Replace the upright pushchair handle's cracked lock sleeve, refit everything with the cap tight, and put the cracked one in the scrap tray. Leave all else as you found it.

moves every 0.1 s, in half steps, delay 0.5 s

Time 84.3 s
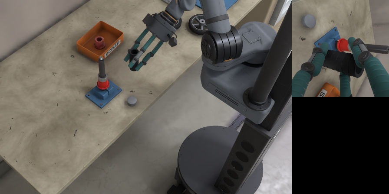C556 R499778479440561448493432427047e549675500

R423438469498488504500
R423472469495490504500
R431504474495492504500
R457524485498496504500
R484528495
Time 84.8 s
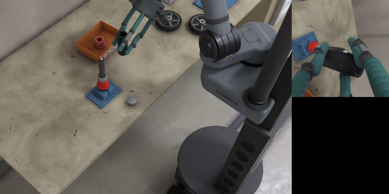C556 R487753474448561440503431428047e546665486

R499516498
R501506502
hold
hold
R502510496
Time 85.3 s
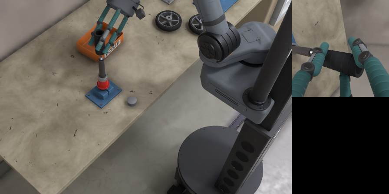C556 R472750468452559434510430430047e538668486

R507520492
R506524495
R504526499
R502528499
R500532500
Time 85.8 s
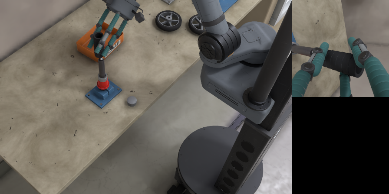C556 R471752468451558435510430430047e537669486

R500546500
R500562500
R500572500502500499500
R500572500
R502558499e484542512
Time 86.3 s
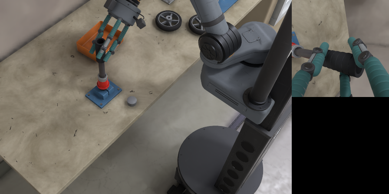C556 R472759467451558435510430430047e534673489

R502540499
R503524500
R503514500
R503510500
hold
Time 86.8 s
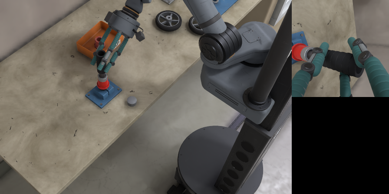C556 R472774467452558435510430430047e529682494

hold
R498500501500500500500
hold
hold
hold
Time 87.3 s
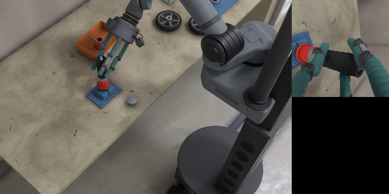C556 R472780467451558435510430429046e527686495

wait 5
R500502500500500500518
R502506499
R503508498500498500500
hold
hold
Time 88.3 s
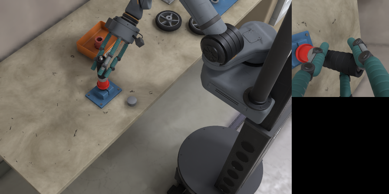C556 R472780467451558435510430430046e527686495

hold
R504494505
R508482511
R514462522
R522442533
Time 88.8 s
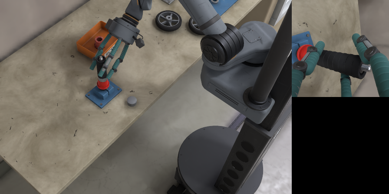C556 R472781467452558435510430430066e527687496

R538446542510494500494
R555468544527484503500
R563498536540476503500
R564526520543472501500
R558544505543470498500
